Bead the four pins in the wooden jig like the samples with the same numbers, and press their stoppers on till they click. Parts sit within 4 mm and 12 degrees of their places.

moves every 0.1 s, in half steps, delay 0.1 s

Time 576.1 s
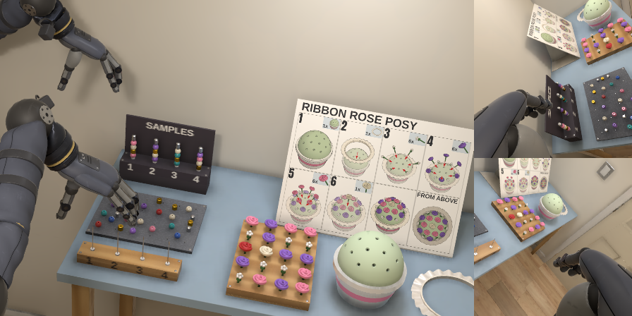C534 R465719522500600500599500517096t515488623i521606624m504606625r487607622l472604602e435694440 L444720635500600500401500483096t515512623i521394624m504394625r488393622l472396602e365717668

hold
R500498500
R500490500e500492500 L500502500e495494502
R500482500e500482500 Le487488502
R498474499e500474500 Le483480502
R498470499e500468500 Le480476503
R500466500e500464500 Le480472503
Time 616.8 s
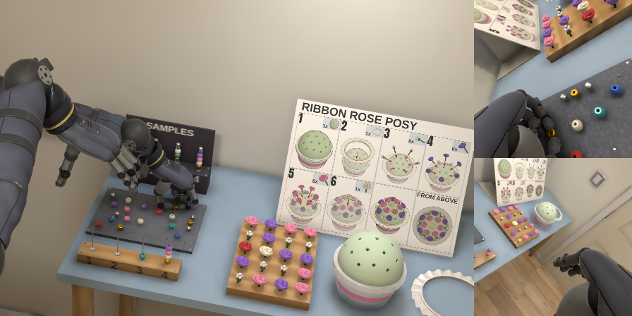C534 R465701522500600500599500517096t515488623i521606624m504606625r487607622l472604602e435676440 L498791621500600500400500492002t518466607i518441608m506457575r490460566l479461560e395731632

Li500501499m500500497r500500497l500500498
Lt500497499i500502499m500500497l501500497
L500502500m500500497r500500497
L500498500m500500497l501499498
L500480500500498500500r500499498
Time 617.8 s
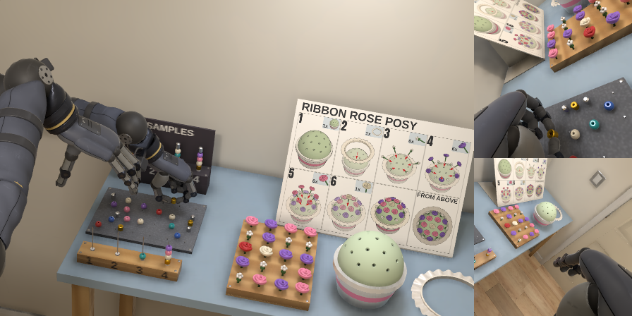C534 R465701522500600500599500517096t515488623i521606624m504606625r487607622l472604602e435676440 L495780613500600500401500486002t518466606i518442607m506457568r490459561l479460555e394731633

L473462403500490500500e511508476
L474464404499488502500e516506470
L474466404499490502500e520508463
L472468405500490500500e521510457
L473478411502490501500
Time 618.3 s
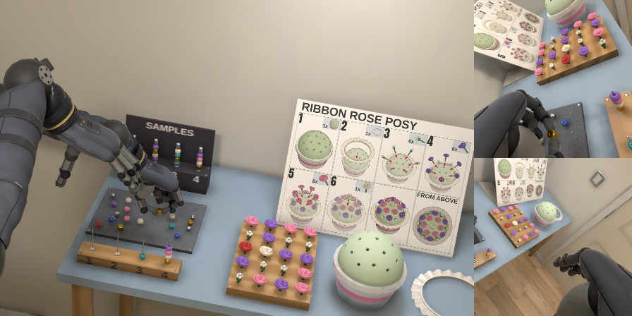C534 R465701522500600500599500517096t515488623i521606624m504606625r487607622l472604602e435676440 L488770587501600500403500476002t518466606i518442607m506457568r490459561l479460555e397734625

L478490420501490503500
L483502439499492502500
L488506459500494500500
L494508481500496500500
L497506494
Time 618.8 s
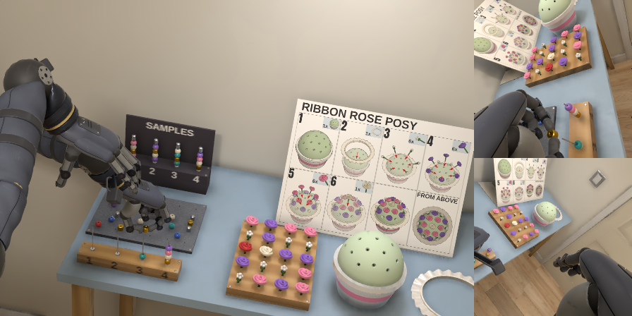C534 R465701522500600500599500517096t515488623i521606624m504606625r487607622l472604602e435676440 L483769570500600500405500468002t518466606i518442607m506457568r490459561l479460555e400737615

hold
hold
hold
L499504502
L499510502
L499514502
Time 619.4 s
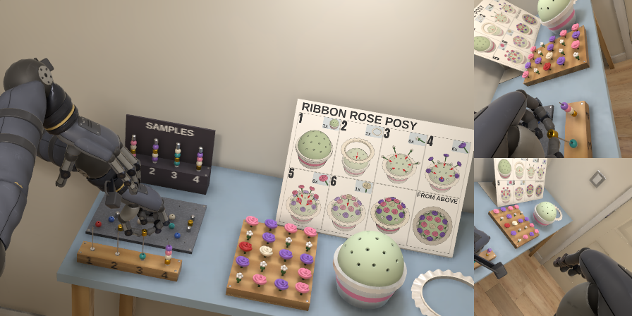C534 R465701522500600500599500517096t515488623i521606624m504606625r487607622l472604602e435676440 L483770570500600500405500468002t518466606i518442607m506457568r490459561l479460555e399737615

L500518500
L500528500
L500538500
L500542500
L500540500
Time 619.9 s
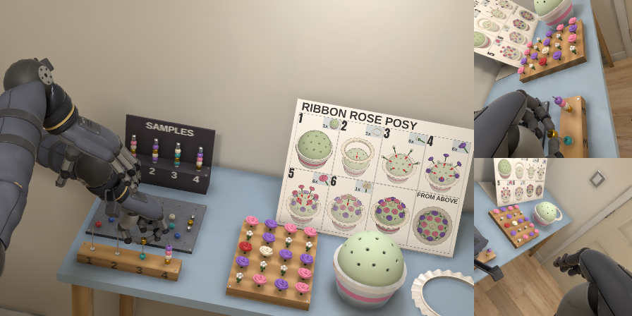C534 R465701522500600500599500517096t515488623i521606624m504606625r487607622l472604602e435676440 L483777570500600500405500468002t518466606i518442607m506457568r490459561l479460555e397740614

L500528500t500499500i500501500
L500516500t500501500i500499500
Lt500503501i500498500
hold
Lt500501500
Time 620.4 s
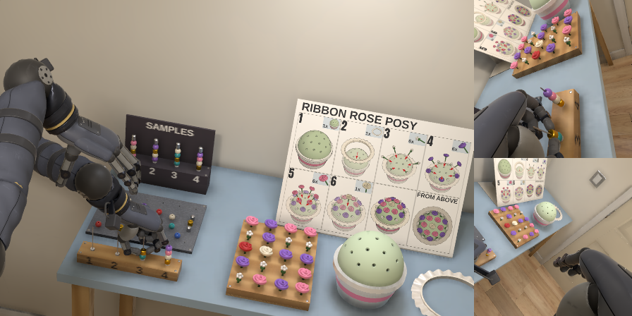C534 R465701522500600500599500517096t515488623i521606624m504606625r487607622l472604602e435676440 L483783570500600500405500468004t518468607i518440608m506457568r490459561l479460555e396741613

Li500498500m500500502r500500502l500500502
L500496500t500502499i499496500m500500504
L500476500500494500500t500502500m500500505e508492502
L499452502500486500500r500500502l500500502e516486500
L502430508500480500500m500500502r500500502e522480498
L507422520500478500500
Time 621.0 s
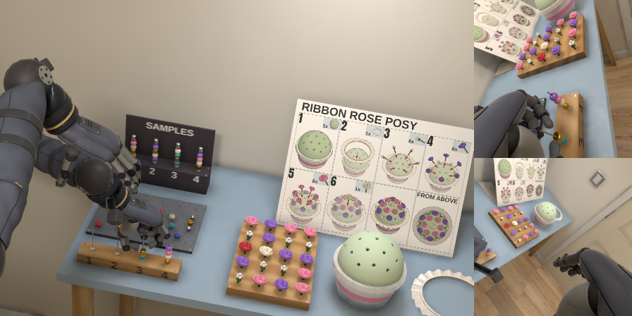C534 R465701522500600500599500517096t515488623i521606624m504606625r487607622l472604602e435676440 L483776571500600500407500462009t518470606i518436608m506457573r490459563l478460558e399738613

L520454552500476500500r500500502l500501501
L530500582500474500500
L535538594502474501500
L534552589500476500500r500501501
L530556580500476500500l501500500
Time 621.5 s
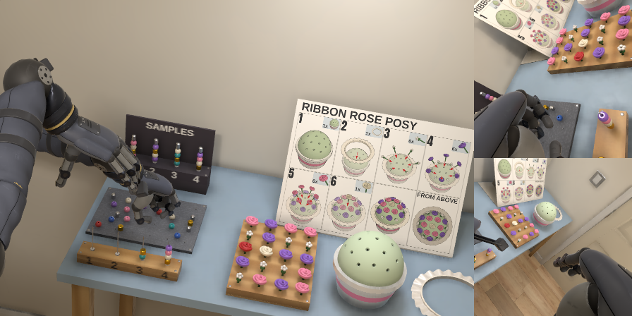C534 R465701522500600500599500517096t515488623i521606624m504606625r487607622l472604602e435676440 L490773588500600500418500442009t518470607i518435608m506457574r490459566l478461559e400736616

L525552571500474500500
L520540552501478498500
L513526534501484498500
L508514518
L502506508
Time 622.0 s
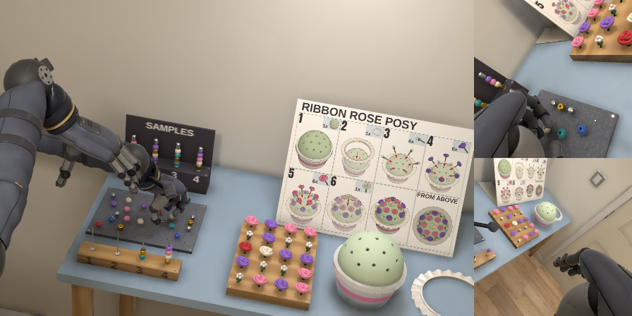C534 R465701522500600500599500517096t515488623i521606624m504606625r487607622l472604602e435676440 L495784603500600500431500428009t518470607i518435608m506457574r490460566l479461559e402735614

hold
L499500502
hold
hold
L504518500
L506534501t500499500
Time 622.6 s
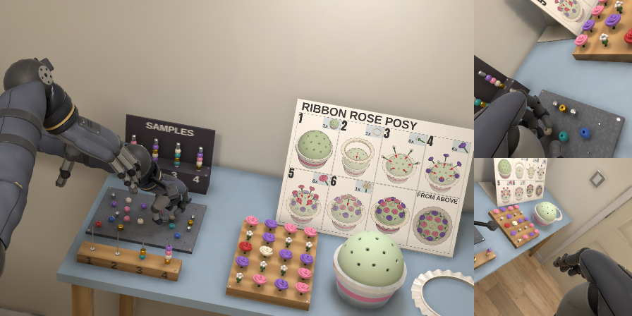C534 R465701522500600500599500517096t515488623i521606624m504606625r487607622l472604602e435676440 L495784604500600500431500428009t518470607i518435608m506457574r490460566l479461559e402735614

L504532500t500497499i500502499m500500499r500500499l500500499e505498491
L503522499t500497500i500503500m500500501r500499500l500500501e505496496
L501510498t500496500i501505500e501500498
L498506499t500499500l500500501
L500504500500498500500t500502500i501505500
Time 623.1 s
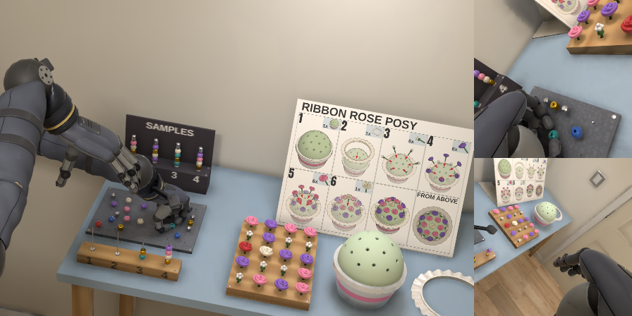C534 R465701522500600500599500517096t515488623i521606624m504606625r487607622l472604602e435676440 L496791603500600500431500428004t518467606i518439608m506457574r490459566l479461560e402735612

Lt500501499i500501499l500500499
Lm500500497r500500497l500500498
Lt500497499i500501499l500500497
Lm500500497
Lm500500497r500500497l501500498
